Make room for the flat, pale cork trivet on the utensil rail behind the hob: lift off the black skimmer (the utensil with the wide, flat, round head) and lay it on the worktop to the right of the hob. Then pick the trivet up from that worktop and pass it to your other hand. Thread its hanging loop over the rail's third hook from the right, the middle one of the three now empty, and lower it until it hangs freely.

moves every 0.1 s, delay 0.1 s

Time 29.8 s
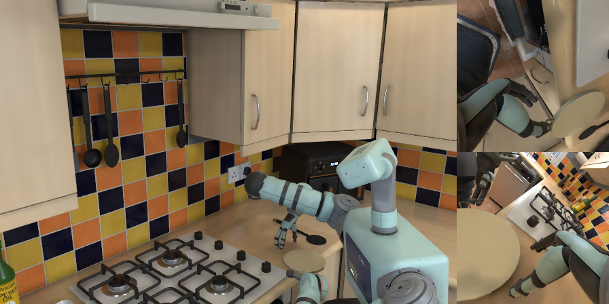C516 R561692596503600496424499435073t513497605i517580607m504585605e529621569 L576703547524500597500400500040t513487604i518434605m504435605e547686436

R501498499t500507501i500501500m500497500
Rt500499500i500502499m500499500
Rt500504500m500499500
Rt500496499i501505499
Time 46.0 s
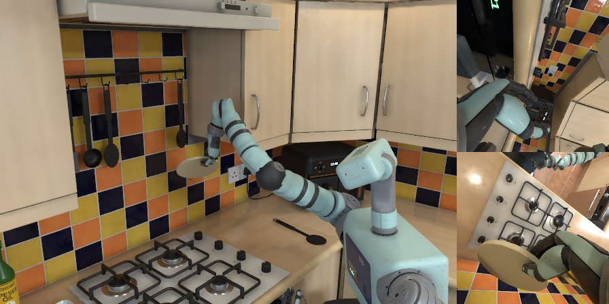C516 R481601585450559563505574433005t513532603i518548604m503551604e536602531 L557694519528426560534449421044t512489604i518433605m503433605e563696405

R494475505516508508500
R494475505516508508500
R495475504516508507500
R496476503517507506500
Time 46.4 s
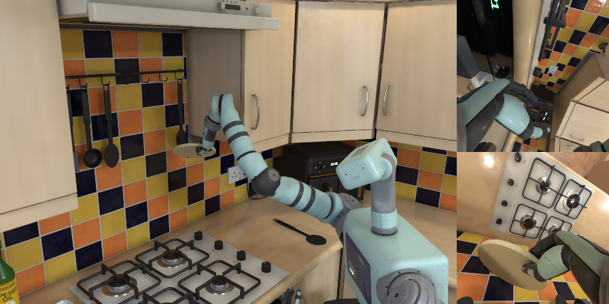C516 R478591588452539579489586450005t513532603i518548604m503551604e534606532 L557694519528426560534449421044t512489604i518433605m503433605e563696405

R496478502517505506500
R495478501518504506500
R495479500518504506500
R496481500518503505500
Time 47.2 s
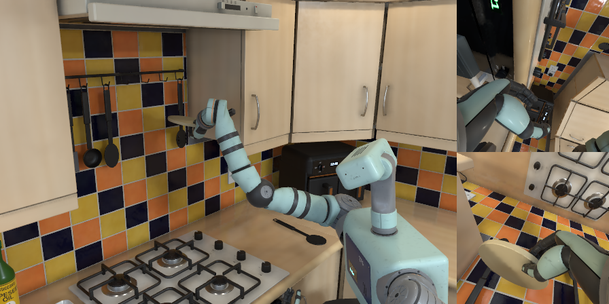C516 R472572589460481590468595506005t513531603i518548604m503551604e530618532 L557694519528426560534449421044t512489604i518433605m503433605e563696405

R495489498518496505500
R494490498518495505500
R494491498518494505500e494527507
R494493498517493505500e493530516
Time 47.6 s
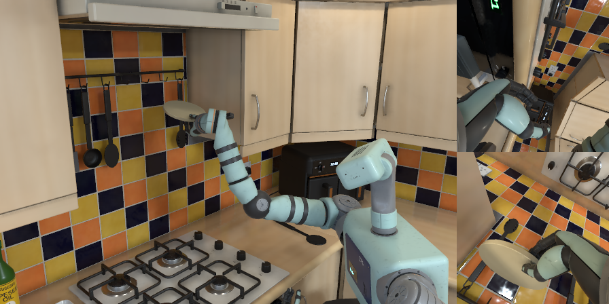C516 R469566588457455578460587528005t513531603i518548604m503551604e527628532 L557694519528426560534449421044t512489604i518433605m503433605e563696405

R493494499517492506500e494531519
R492495499516491506500e496528516
R492495498516490505500
R492496497516489505500
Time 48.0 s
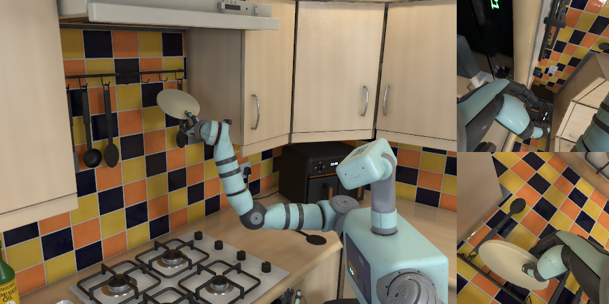C516 R465564586454436562450576541005t513531603i518548604m503551604e525637538 L557694519528426560534449421044t512489604i518433605m503433605e563696405

R491496497515489506500t503516494m501496499
R490497499515490506500
R487498504513491506500
R482498511510492504500
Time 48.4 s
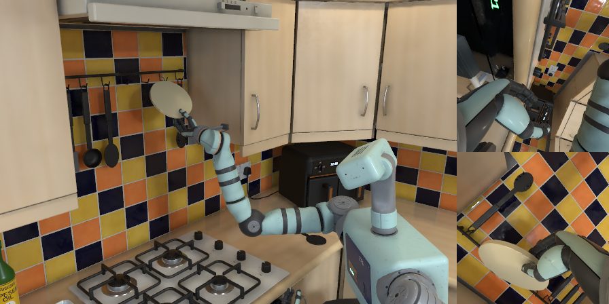C516 R460562584452421537437561548005t513531604i518548604m504551605e525647544 L557694519528426560534449421044t512489604i518433605m503433605e563696405

R484498511507495502500
R493499506503498501500
hold
hold
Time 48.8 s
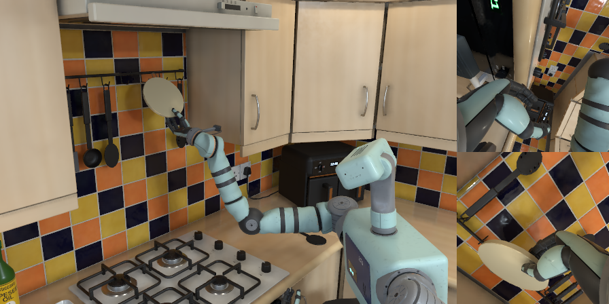C516 R453562588453415525430553549005t513531604i518548604m504550605e525648551 L557694519528426561534449421044t512489604i518433605m503433605e563696405

hold
hold
R497497502
R492497504
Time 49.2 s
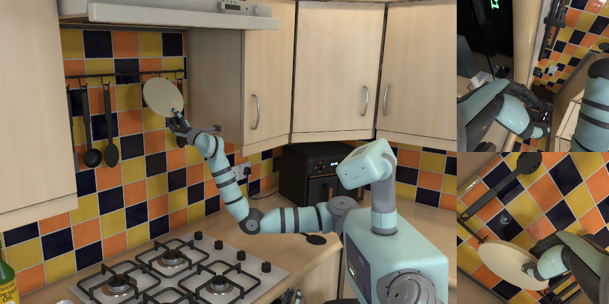C516 R454562588453415525431553549005t513531604i518548604m504550605e525648551 L557694519528426560534449421044t512489604i518433605m503433605e563696405

R493499504
R495502505
R496505505
R496507505
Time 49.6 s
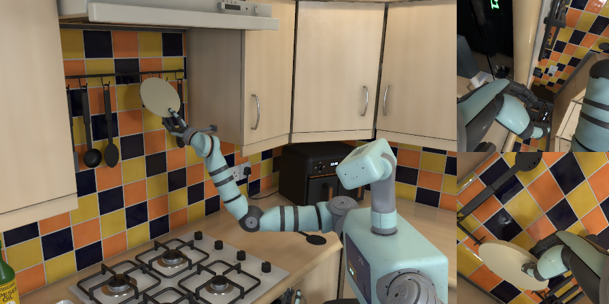C516 R450563590453415525431553549005t513531604i518548604m504550605e525646553 L557694519528426560534449421044t512489604i518433605m503433605e563696405

R496508505
R497508504
R496507505501500502500
R494507506503500503500
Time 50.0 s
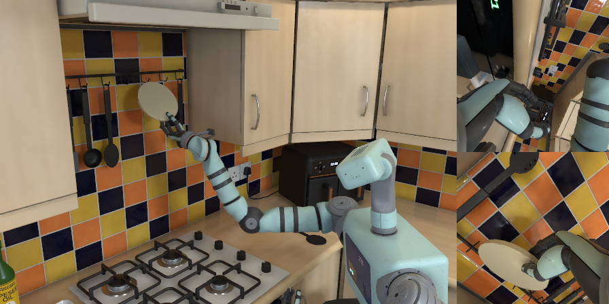C516 R447567592454415525430553549005t513531604i518548604m504550605e525649554 L557694519528426560534449421044t512489604i518433605m503433605e563696405

R492508509505500505500
R490507512506500507500
R489506513507500508500
R489506513508500509500
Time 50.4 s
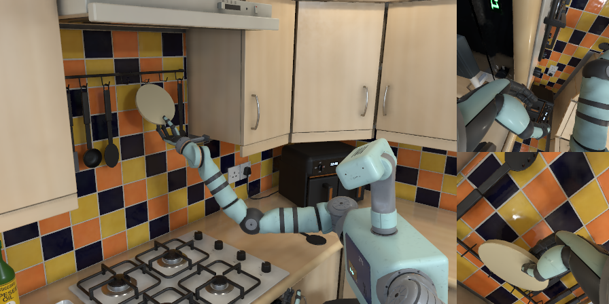C516 R443570596460411520427544552005t513531604i518548604m504550605e525650557 L557694519528426560534449421044t512489604i518433605m503433605e563696405

R491506513508500509500
R490508509508500507500
R489510504507499505500
R493507499506499506500
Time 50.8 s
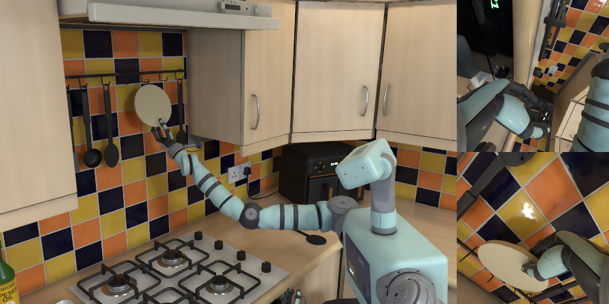C516 R438574603472404509422528556005t513531604i518548604m504550605e524641551 L557694519528426560534449421044t512489604i518433605m503433605e563696405

hold
hold
hold
hold
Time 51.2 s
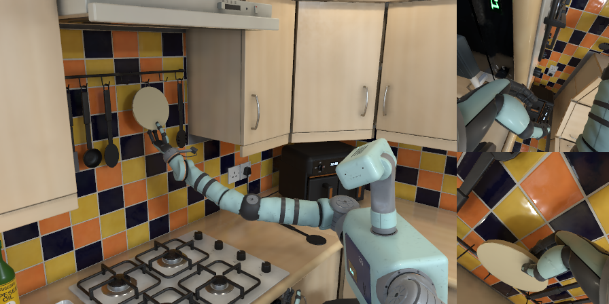C516 R435576602477403504420521557005t513531604i518548604m504551605e524635552 L557694519528426560534449421044t512489604i518433605m503433605e563696405

R503498499
hold
R503498500500500501500t501508497i499494498m500498499
Rt501500500i500499500m500499500
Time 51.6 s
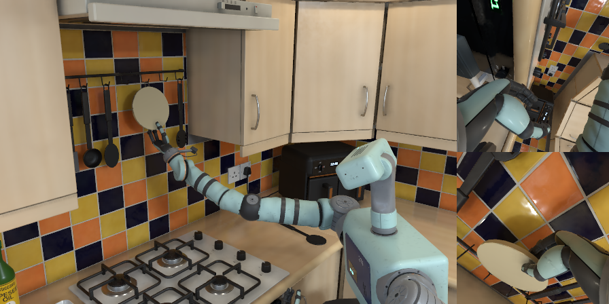C516 R435576602477403504421521557005t513531604i518548604m504551605e525635552 L557694519528426560534449421044t512489604i518433605m503433605e563696405

Rt500499500i500501500m500501500
Rt500499500i500502500m500502500
Rt500499500i500502500m500503500
Rt500498500i500503500m500503500
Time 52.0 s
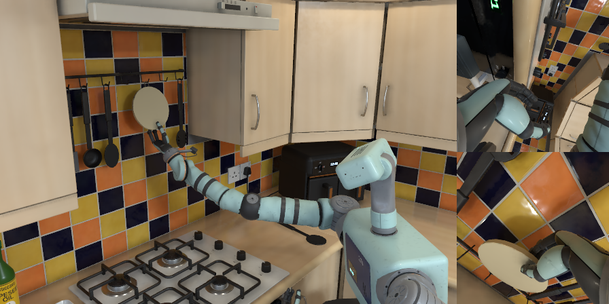C516 R435576602478403504420520557009t514529604i518550605m504552605e525635553 L557694519528426560534449421044t512489604i518433605m503433605e563696405

Rt500491500i500508500m500508500
Rt499491500i500508500m500506500
hold
hold
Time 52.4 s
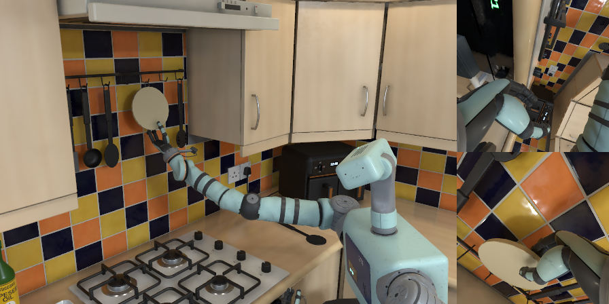C516 R435576602478403504420520557024t513522604i518558605m504559605e525635553 L557694519528426560534449421044t512489604i518433605m503433605e563696405

Rt500498500
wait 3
R503499499
hold
R503501499t500499500i500501500m500501500
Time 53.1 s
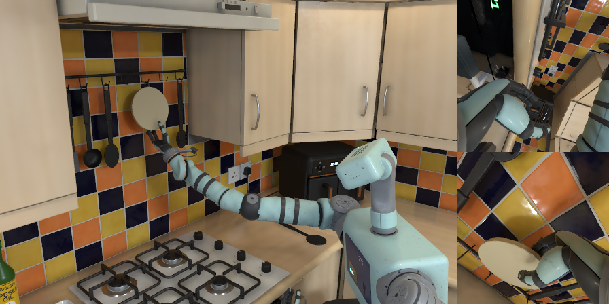C516 R435576602478403504420520557028t513519604i518559605m504559605e525635552 L557694519528426560534449421044t512489604i518433605m503433605e563696405

R504504499
R505509498t500498500i500502500m500502500
R506514498
R508516497t500497500i500503500m500503500
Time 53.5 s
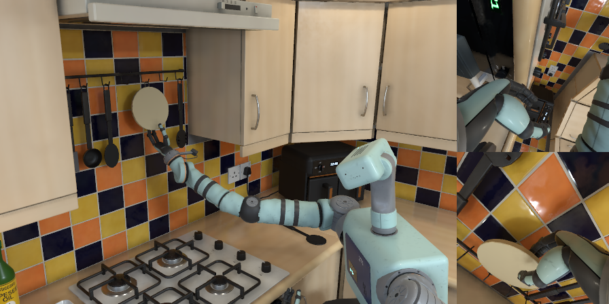C516 R436579602478403504420520557029t513518604i518560605m504561605e524638551 L557694519528426560534449421044t512489604i518433605m503433605e563696405

R511515495
R516514490t500496500i500503500m500503500
R523510482
R529505477501500500500t500496500i500503500m500503500
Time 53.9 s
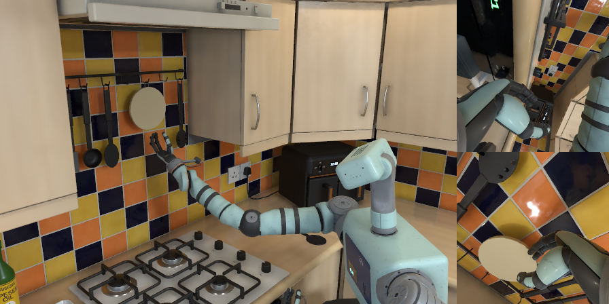C516 R441587599477403504420521557036t513515604i518564605m504564605e526654544 L557694519528426560534449421044t512489604i518433605m503433605e563696405

R534500476500501501500e516556514
R531500477t500497500i500503500m500503500
R523502481501499501500
R516500488
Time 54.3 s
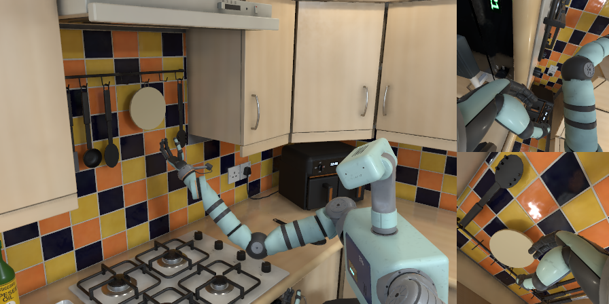C516 R452589589477403505421521557043t512512604i518567605m504567605e533675554 L557694519528426560534449421044t512489604i518433605m503433605e563696405

R508498494
hold
hold
R502498500500500500500
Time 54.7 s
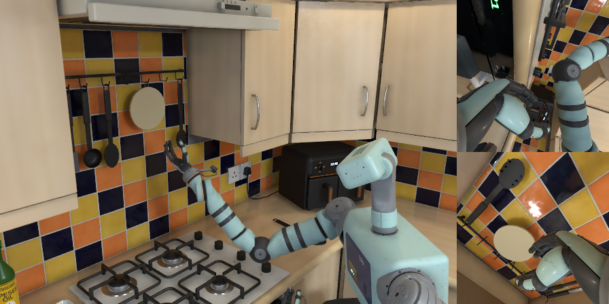C516 R455590587478403504420520557044t512511604i518568605m504568605e533676554 L557694519528426560534449421044t512489604i518433605m503433605e563696405

hold
hold
hold
hold
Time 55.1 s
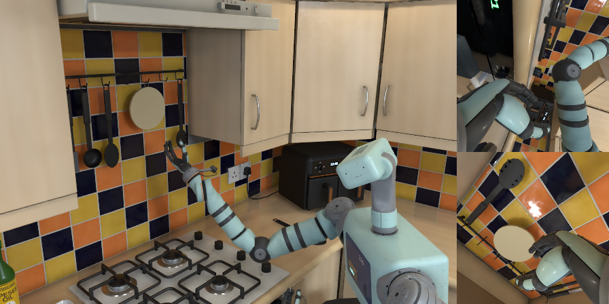C516 R455590587478403504420520557044t512511604i518568605m504568605e533676554 L557694519528426560534449421044t512489604i518433605m503433605e563696405

R503497499
hold
R503497500
hold
hold
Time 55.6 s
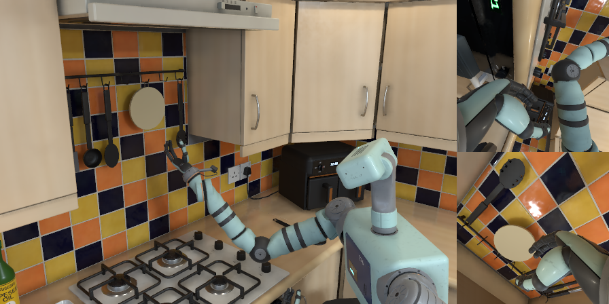C516 R455589587478403504420520557044t512511604i518568605m504568605e533676555 L557694519528426560534449421044t512489604i518433605m503433605e563696405

hold
hold
hold
hold
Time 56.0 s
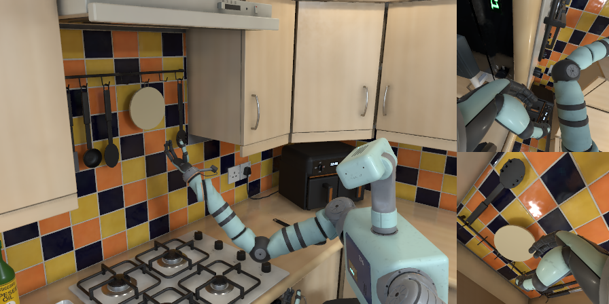C516 R455589587478403504420520557044t512511604i518568605m504568605e533676555 L557694519528426560534449421044t512489604i518433605m503433605e563696405

hold
hold
hold
hold
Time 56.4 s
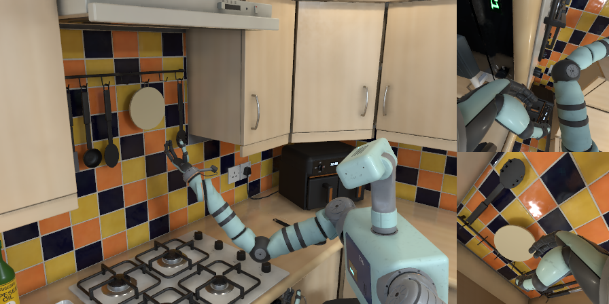C516 R455589587478403504420520557044t512511604i518568605m504568605e533676555 L557694519528426560534449421044t512489604i518433605m503433605e563696405

done
